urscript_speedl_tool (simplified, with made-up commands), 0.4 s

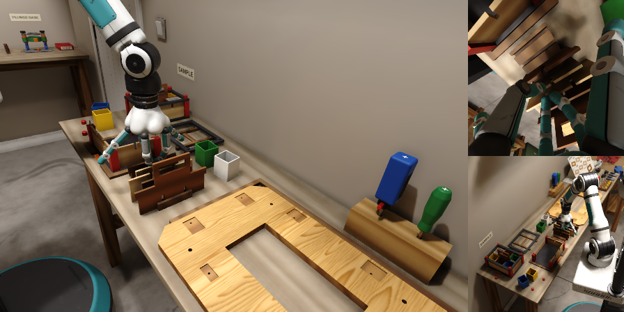R -193 386 620, 0 100 0, 65 0 -76, 11, tips 0 -14 147, 112 -36 130, 8 11 146, -8 11 146, -113 -36 129. Base. Camera 484, 3 51 86, 100 -7 0

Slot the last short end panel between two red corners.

speedl(in_tool([0.001, 0.001, 0.048, 0.00, 0.00, 0.00]), a=5)
rq_move(237)
set_thumb([0.000, 0.000, 0.000])
set_index([0.000, 0.000, 0.000])
set_middle([0.000, 0.000, 0.000])
set_ring([0.000, 0.000, 0.000])
set_little([0.000, 0.000, 0.000])
set_base([0.000, 0.000, 0.000])
